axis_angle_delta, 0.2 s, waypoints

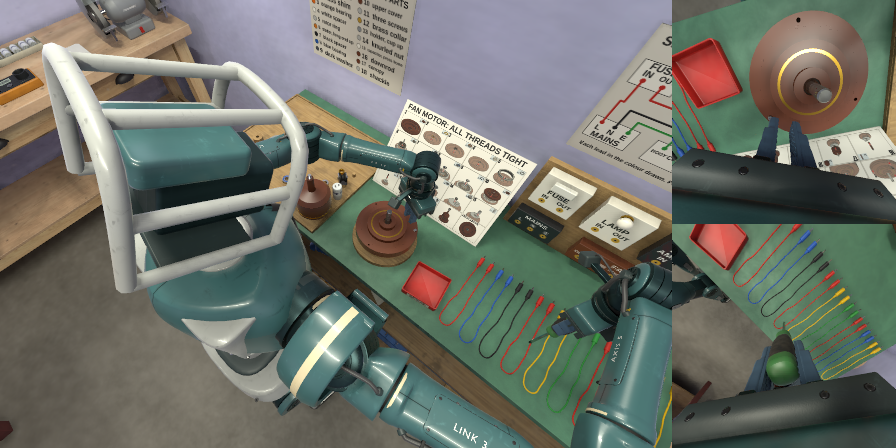R 401 -508 272, 0 0 -100, 89 -46 0, 29. L 490 -92 142, -1 0 -100, 44 90 0, 17. Base. Camera -10 -288 928, 36 37 -85, 67 -74 -3

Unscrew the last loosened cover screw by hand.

right position: 0.0 0.0 0.0; rotation: 0.99 -0.11 -0.05 0.1; gripper: 0.0
left position: 0.5 -2.2 -2.5; rotation: -0.05 -0.05 -1.00 8.9
base: 0.0 0.0 0.0
